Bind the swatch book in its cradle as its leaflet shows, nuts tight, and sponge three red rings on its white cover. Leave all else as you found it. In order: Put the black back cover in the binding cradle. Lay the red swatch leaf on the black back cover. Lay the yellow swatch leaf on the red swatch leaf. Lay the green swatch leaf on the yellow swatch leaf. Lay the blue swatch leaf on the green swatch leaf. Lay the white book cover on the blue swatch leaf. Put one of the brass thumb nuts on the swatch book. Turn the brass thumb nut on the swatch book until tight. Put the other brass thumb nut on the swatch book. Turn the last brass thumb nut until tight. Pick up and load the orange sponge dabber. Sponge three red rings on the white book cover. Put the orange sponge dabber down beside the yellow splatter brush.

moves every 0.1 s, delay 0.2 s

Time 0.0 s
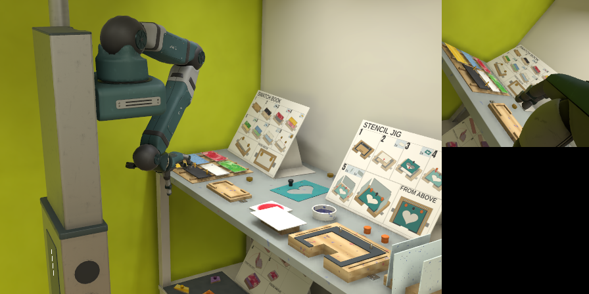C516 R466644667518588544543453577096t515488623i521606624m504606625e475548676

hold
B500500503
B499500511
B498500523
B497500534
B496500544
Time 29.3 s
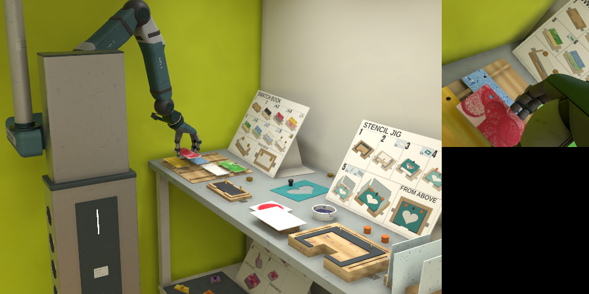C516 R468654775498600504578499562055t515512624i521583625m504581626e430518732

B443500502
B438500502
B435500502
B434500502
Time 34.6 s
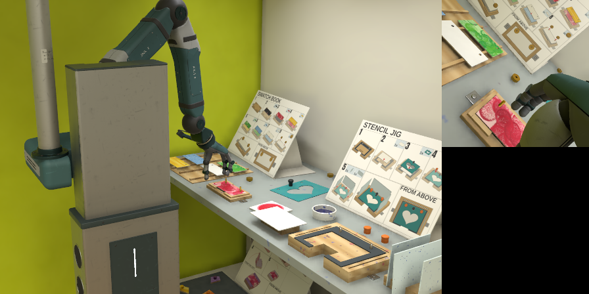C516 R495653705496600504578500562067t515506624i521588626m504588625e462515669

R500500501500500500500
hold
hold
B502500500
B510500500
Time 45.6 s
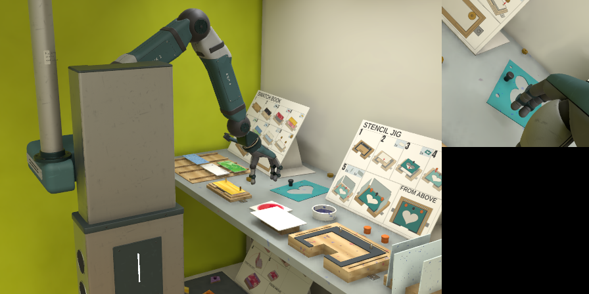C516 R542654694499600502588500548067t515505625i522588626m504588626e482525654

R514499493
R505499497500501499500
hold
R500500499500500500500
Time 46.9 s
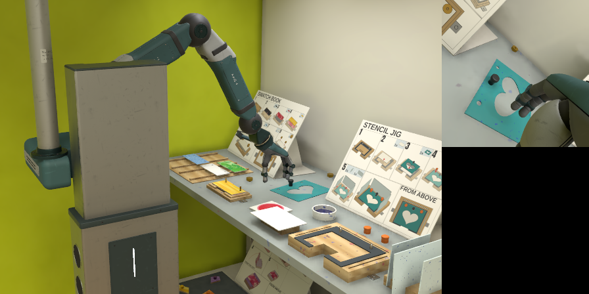C516 R545653701500600500589500545067t515505625i522588626m504588626e477527665

B563500500
B565500500
B565500499
B564500499
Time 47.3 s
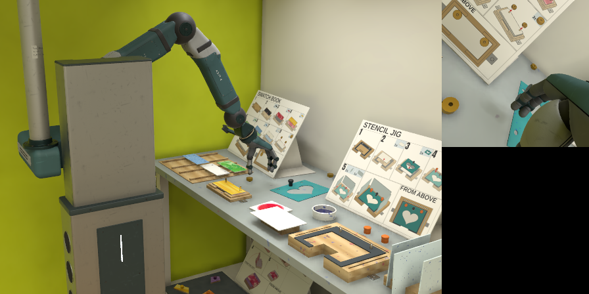C516 R532653724500600500589500545067t515505625i522588626m504588626e463527689

R500499500 B560500500
B554500500
B547500500
B539500499
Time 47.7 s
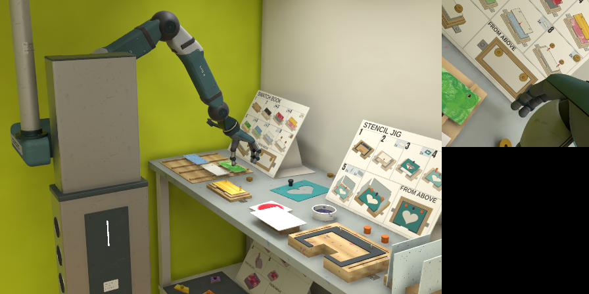C516 R519653748500600500589500545067t515505625i522588626m504588626e450527712

B528500500
B518500500
hold
hold
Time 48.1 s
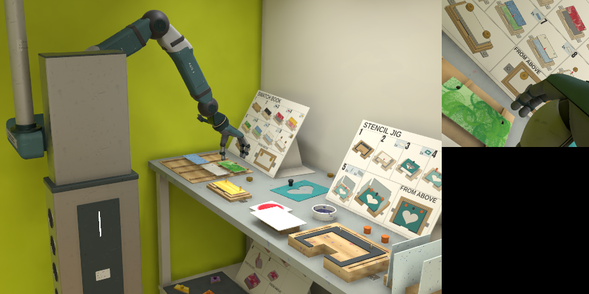C516 R511653761500600500589500545067t515505625i522588626m504588626e444527723

hold
hold
hold
hold
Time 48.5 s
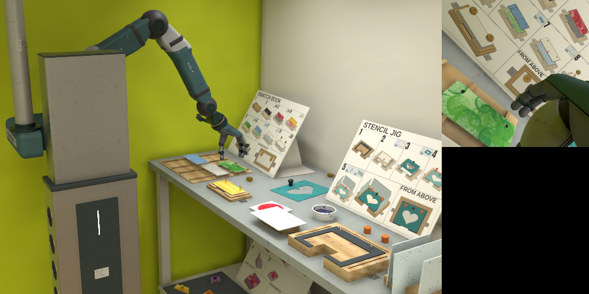C516 R511653762500600500589500545067t515505625i522588626m504588626e443527724

hold
R500505507500499500500
R501511515500498500500
R501516520500497500500
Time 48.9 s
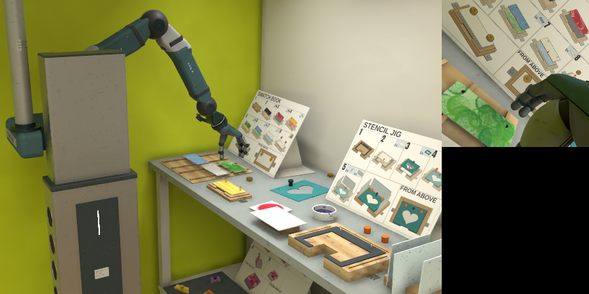C516 R511653762500600500589500545067t515505625i522588626m504588626e444528724

R501517521500497499500
R500516515500498499500
R500515508
R500513504
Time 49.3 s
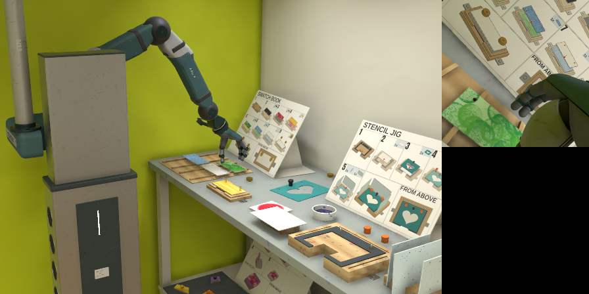C516 R512660770500600500587500549067t515505625i522588626m504588626e446535729

R500511501500500499500
R499508500
R499504500500500500500
hold
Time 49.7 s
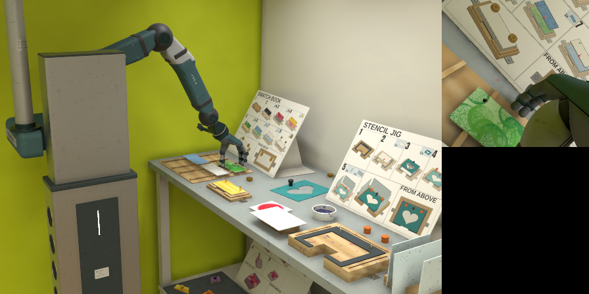C516 R512666771501600501587499549067t515505625i522588626m504588626e447539730

hold
Rt500504500i500496500m500495500
hold
Rm500495500
Rt500504500i500496500m500495500
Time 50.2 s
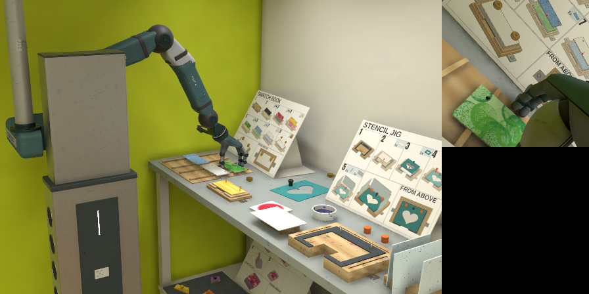C516 R512666772501600501587499549064t515507625i522586626m504586626e447539730

Ri500496500m500495500
Rt500504500i500495500m500495500
Rt500499500i500495500m500500499
Ri499500500m500499500
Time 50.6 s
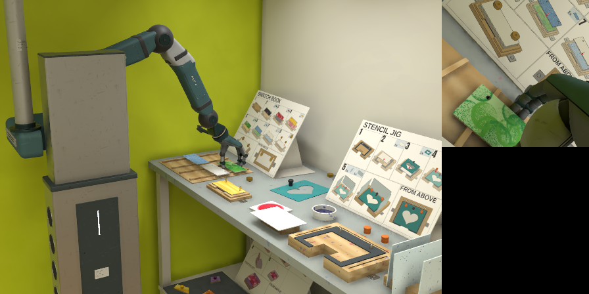C516 R512666772501600501587499549056t515510625i521581626m504581626e447539730

Rt500504499i500498499m500498499
Rt500506500
R500499500
R500490500i500497500m500497500
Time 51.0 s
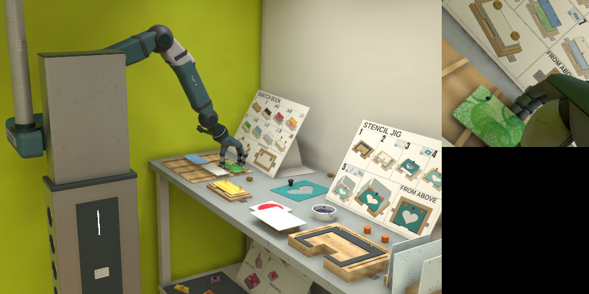C516 R512666772501600501587499549055t515509624i521580625m504580625e447539730

R498481498t500505500
R488480493
R476484486
R465489480
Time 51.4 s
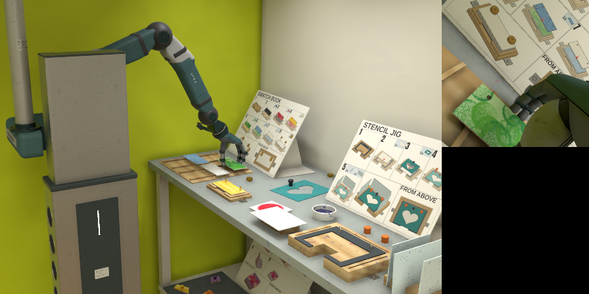C516 R511661771501600501587499549054t515510625i521580625m504579625e445533729

R458492475
R454493473
R456494474
R464496479
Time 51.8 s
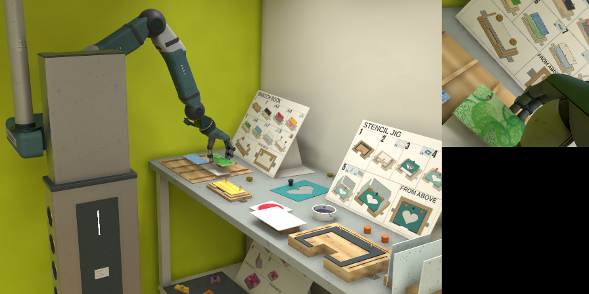C516 R494656762501600501587499549054t515510625i521580625m504579626e439522725

R474497485
R486498492
hold
hold
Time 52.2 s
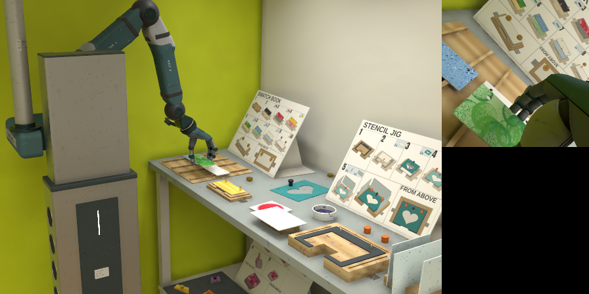C516 R480654753501600501587499549054t515510625i521580625m504579626e435517724

hold
hold
B492500500
B479500500
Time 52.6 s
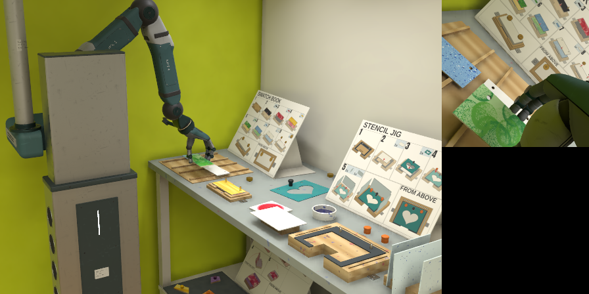C516 R480654753501600501587499549054t515510625i521580625m504579626e435517724

R501500498 B465500500
B454500499
B446500499
B442500500
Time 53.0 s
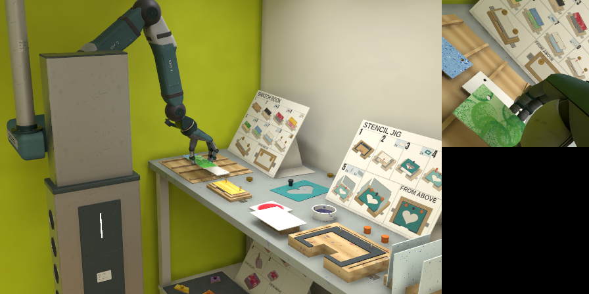C516 R485654744501600500587499549054t515510625i521580625m504579626e442517711

B442500500
B446500500
B454500499
B465500499
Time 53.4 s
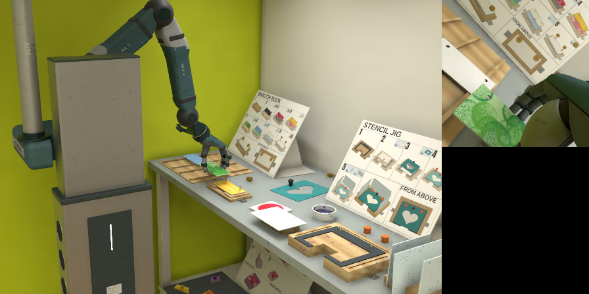C516 R498654721500600501587499549054t515510625i521580625m504579626e455517690

B479500500
hold
hold
hold
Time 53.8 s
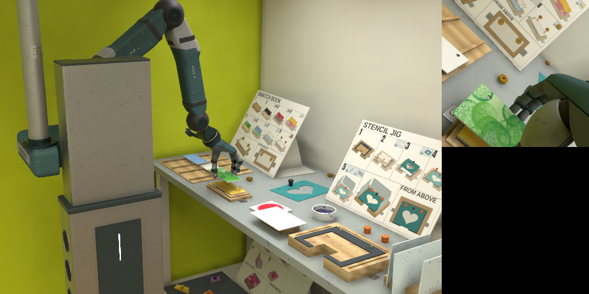C516 R504654710500600501587499549054t515510625i521580625m504579626e460517681

hold
R505506493499500499500
R509512488497499499500
R509512489497499499500
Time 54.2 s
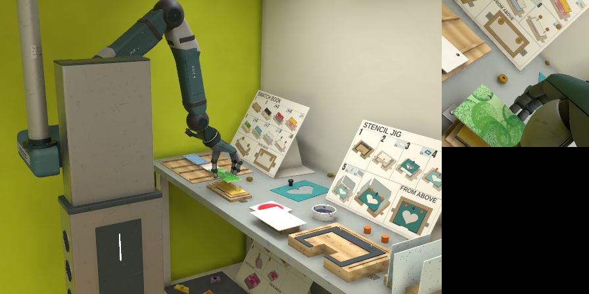C516 R504654710501600500587499549054t515510625i521580625m504579626e461518681

R507509492
R503506496499500499500
R501505498
R500506499
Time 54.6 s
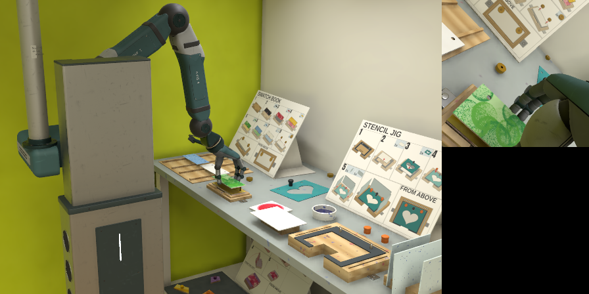C516 R508659706502600497587500550054t515510625i521580625m504579626e464521680

R500506500
R500507500
R500508500t500504500i500497500m500497500
R500506500t500504500i500497500m500497500
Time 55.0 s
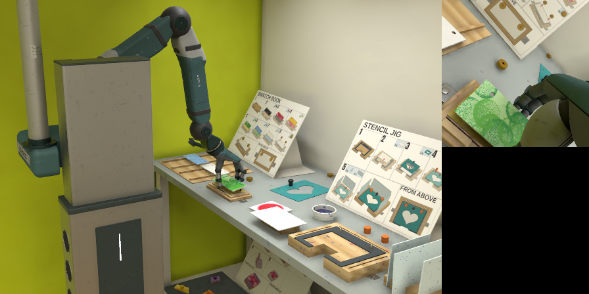C516 R508662706502600497586500550049t515513625i521577625m504577625e466524681

R500500500
hold
hold
hold
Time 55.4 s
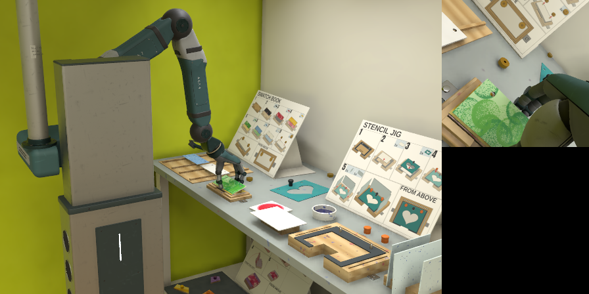C516 R508663706502600497586500550046t515514625i521575625m504575625e466524681

hold
R500500500
hold
Rt500505499i500498500m500497499
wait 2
R500500500t500504500i500497500m500497500
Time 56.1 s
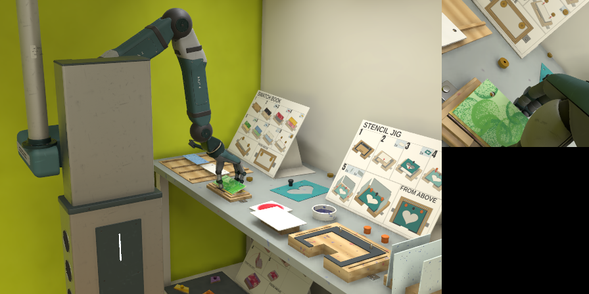C516 R508663706502600497586500550042t515517624i521574625m504574625e466524681

hold
hold
Rm500499500
hold
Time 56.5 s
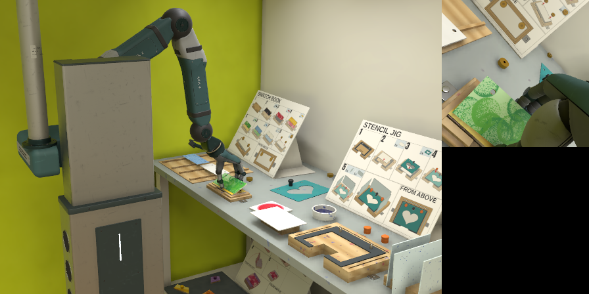C516 R508662706502600497587500550039t515518624i521573625m504572625e466524681

Rt501500500i500502500m500503500
Rt500496500i500506500m500508500
Rt500494500i500508500m500510500
Rm500509500
R500501500m500505500
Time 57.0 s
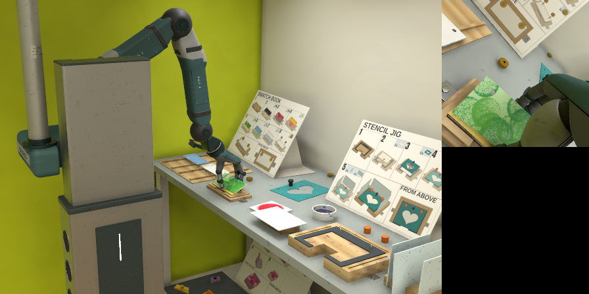C516 R508662706502600497587500550044t515516624i521576625m504576625e466524681

Rm500501500
hold
Rt500496500i500504500m500502500
Rt500496500
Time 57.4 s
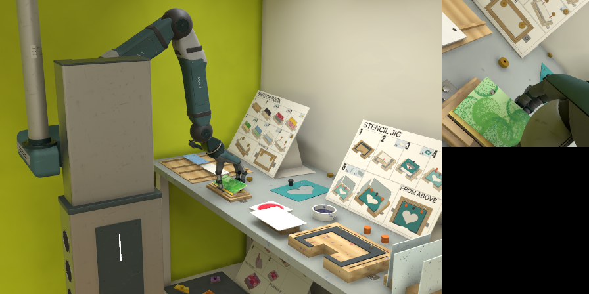C516 R508663705502600497587500550054t515512624i521581625m504582625e466524681

hold
Rt500499500
Rt500496500i500504500m500504501
Rt500497500
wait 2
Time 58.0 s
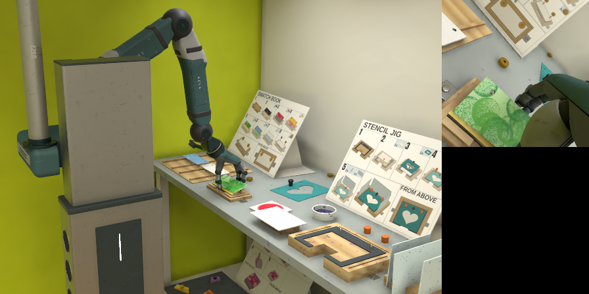C516 R508663706502600497587500550063t515507624i521586625m504586625e466524681

hold
hold
R501497498501502500500
R503495496501503501500
R504494495501504501500
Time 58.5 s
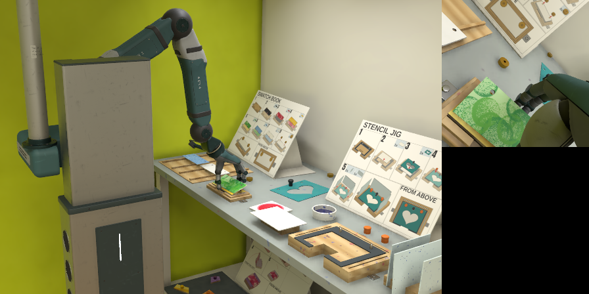C516 R508662705502600497587499549066t515506624i522588625m504588626e466524680

R504494495501504501500
R504493494501504501500
R504494494501504501500
R501496496
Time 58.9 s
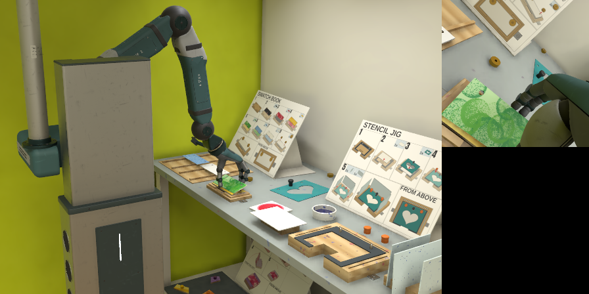C516 R510660703500600499590500544066t515506624i522588625m504588626e465521678

R499498497501501500500
R498500498
R498501498
R498501498500500500500
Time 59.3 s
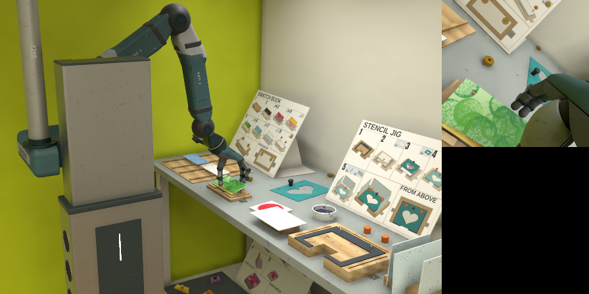C516 R510658702500600500591500542066t515506624i522588625m504588626e465521677

hold
R498501499
R498501499
R499502499
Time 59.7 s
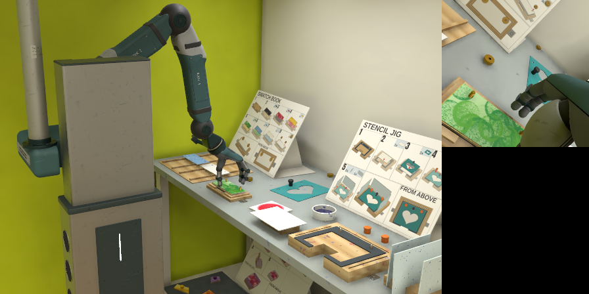C516 R509659701500600500591500542066t515506624i522588625m504588626e465521677

R499503499
R500503499
R500503500
R500504500
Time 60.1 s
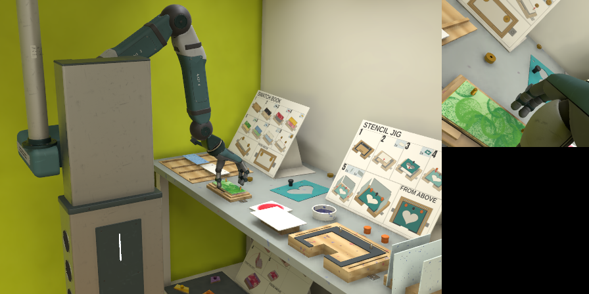C516 R508660701500600500591500542066t515506624i522588625m504588626e466522677

R500504500
hold
hold
R500500500
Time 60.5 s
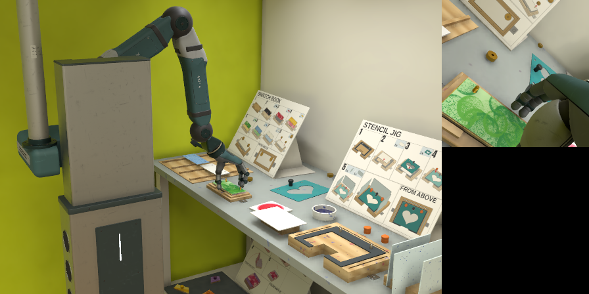C516 R508661701500600500591500542066t515506624i522588625m504588626e466523677

hold
R500498500
R500489500
R499480503
R496481518501497501500
R493488535501494501500
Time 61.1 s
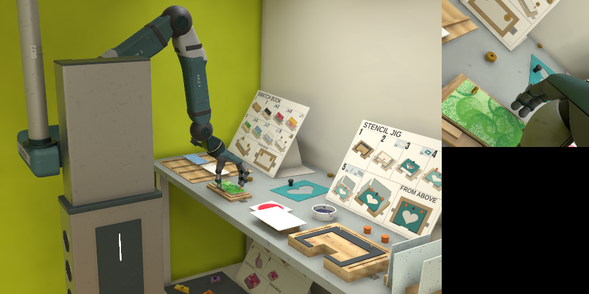C516 R509658701500600500591500542066t515506624i522588625m504588626e464519677

R490495546501492501500
R489498551502491501500
R488498553502491501500
R488498552502492501500
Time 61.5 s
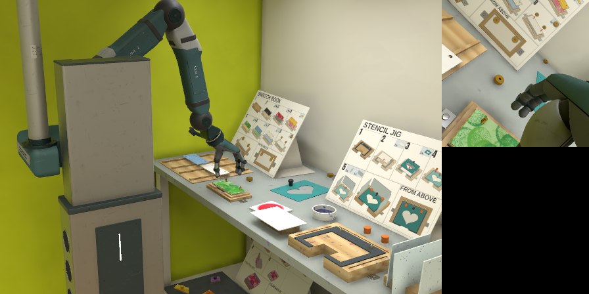C516 R506654716499600502587500550066t515506624i521588625m504588626e458518684

R490499543502494501500
R492500530501496501500
R495499516
R497499506
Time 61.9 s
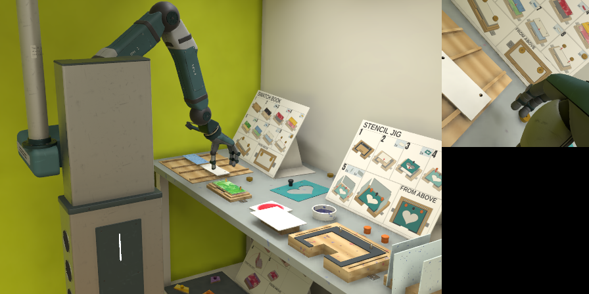C516 R502653736497600503581500559066t515506624i521588625m504588626e455520692

hold
hold
B501500500
B507500500
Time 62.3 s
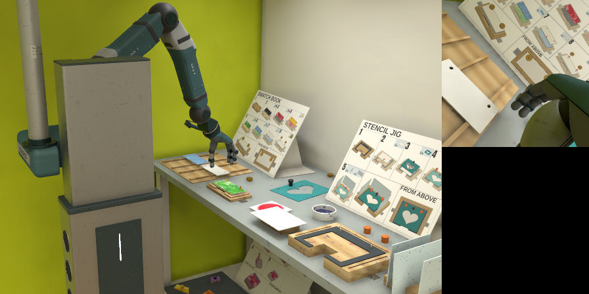C516 R501653739497600504580501560066t515506624i521588625m504588626e454520693

B519500500
B533500501
B545500501
B554500501
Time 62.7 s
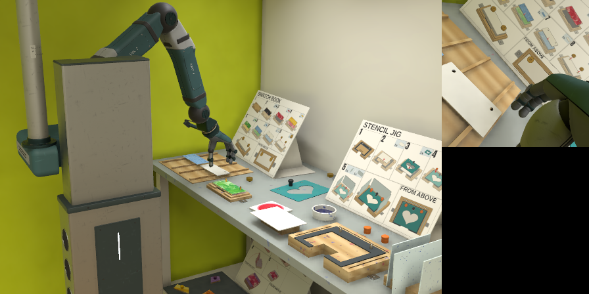C516 R498653743496600504580500560066t515506624i521588625m504588626e450520700

B559500501
B560500501
R500500501 B558500501
B553500501
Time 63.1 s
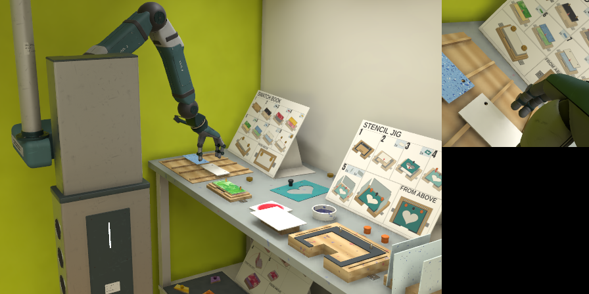C516 R486653765497600504580500560066t515506624i521588625m504588626e438520722

B544500501
B532500501
B519500501
hold
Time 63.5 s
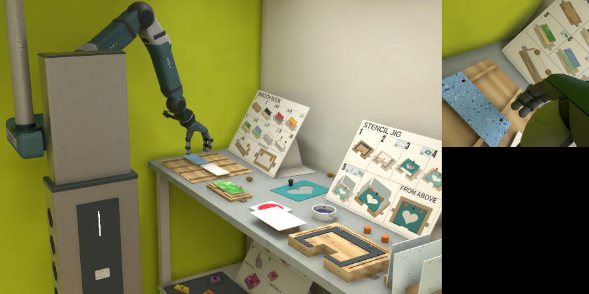C516 R475653784497600504580500560066t515506624i521588625m504588626e428520739

hold
hold
hold
hold
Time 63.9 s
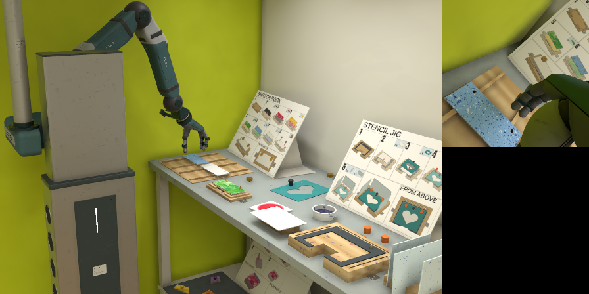C516 R474653786496600504580500560066t515506624i521588625m504588626e427520740

hold
R501505507500499500500
R501511515500498499500
R501516519501497499500
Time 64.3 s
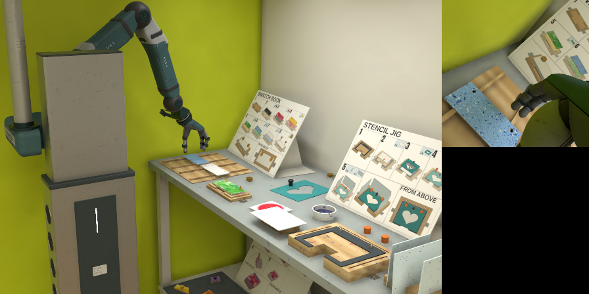C516 R474653787497600504580500561066t515506624i521588625m504588626e428521741

R502517520501497499500
R501516514
R500514507
R499513502
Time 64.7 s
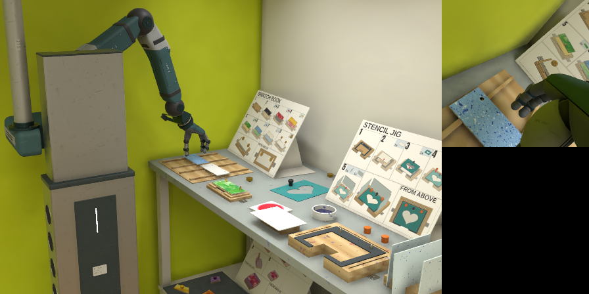C516 R475660795497600504577499564066t515506624i521588625m504588626e429529746

R500511501
R500508500
R500504500
hold
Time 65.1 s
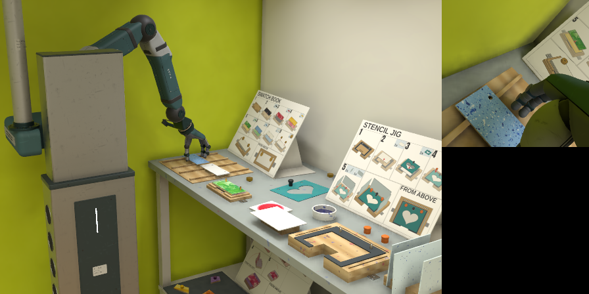C516 R475665796497600505577499564066t515506624i521588625m504588626e431533748

hold
Rt500506500i500495500m500495500
hold
Ri500495500m500495500
Rt500505500i500495500m500494500
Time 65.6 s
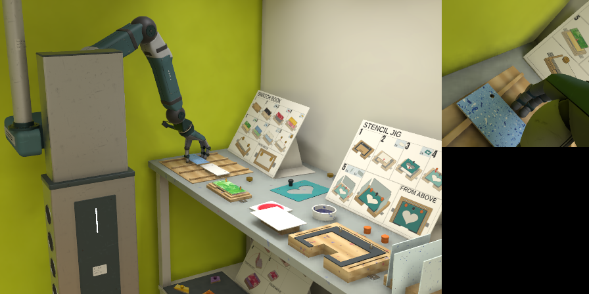C516 R475666796497600505577499564062t515508624i521586625m504585626e431533748

Rt500499500i499500500m500494500
Rm500494499
Rt500503500i500498500m500499499
Rt500507500i500496500
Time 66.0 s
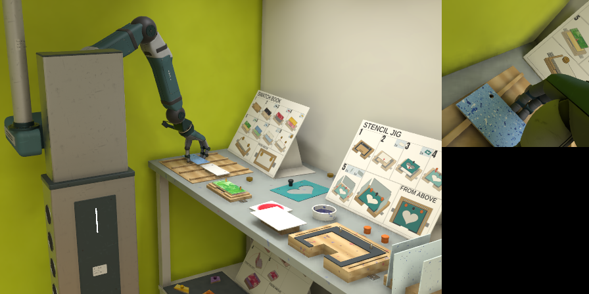C516 R475666796497600505577499564056t515510624i521583625m504580626e431533748

R500499500
R499492500
R499484499m500498500
R495481495
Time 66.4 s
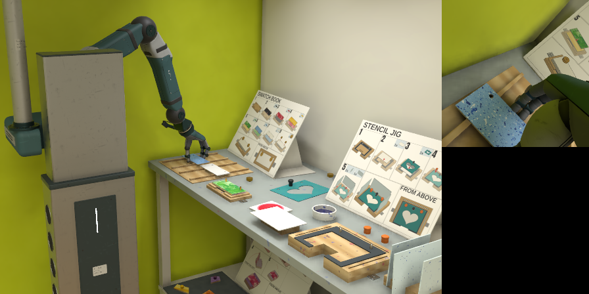C516 R475666796497600505577499564055t515511625i521582625m504580625e430532748

R489481489
R481484481
R475488475
R477492478
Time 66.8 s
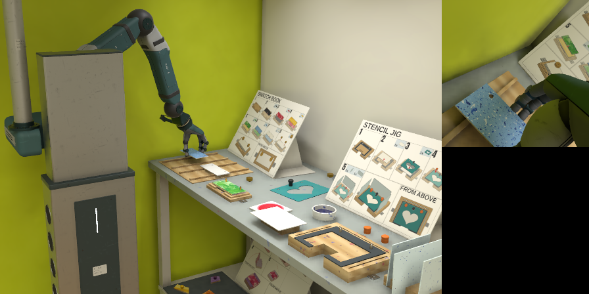C516 R471658792498600505577499564055t515511625i521582625m504580625e427523744

R484495485
R492497493
hold
hold
